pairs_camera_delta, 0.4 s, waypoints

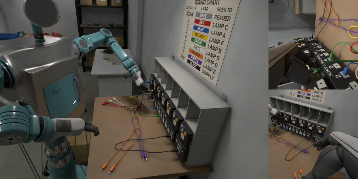R -192 151 561, -9 52 85, 97 -16 19, 96, tips 15 -12 123, 21 106 124, 4 106 125. L 90 8 1107, 68 63 36, -5 -46 89, 1, tips 15 -36 124, 16 -59 126, 7 -45 62. Base. Camera 692, 3 -89 -46

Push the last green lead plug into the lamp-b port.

R: position x=+0 y=+0 z=+0 thumb thumb_x=+0 thumb_y=+0 thumb_z=+0 | L: position x=-10 y=-35 z=+74 rotation rx=+0.0 ry=-4.9 rz=-2.5 grip=-1 thumb thumb_x=+0 thumb_y=-6 thumb_z=-2 index index_x=+1 index_y=+7 index_z=-3 middle middle_x=+0 middle_y=+0 middle_z=+1 | base forward=+0 left=+0 turn_left=+0.0
